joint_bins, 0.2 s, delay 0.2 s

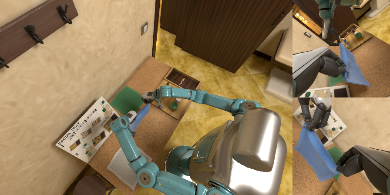R joints 59 10 -42 85 26 -89 30, 587 -71 258, -1 0 -100, 98 20 -1, 0, tips 13 41 123, 22 54 125, 7 58 126. L joints 77 18 -54 54 88 -80 -52, 590 104 270, 0 0 -100, -17 98 0, 0, tips 14 -46 122, 21 -56 126, 2 -53 124. Torso joints 389. Base. Camera 345 328 1223, 25 -39 -89, -83 -56 1

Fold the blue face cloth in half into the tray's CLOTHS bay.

127 125 127 114 126 139 125 0 128 128 128 128 128 128 128 128 128 132 115 129 95 128 131 107 0 128 128 128 128 128 128 128 128 128 128 128 128 128
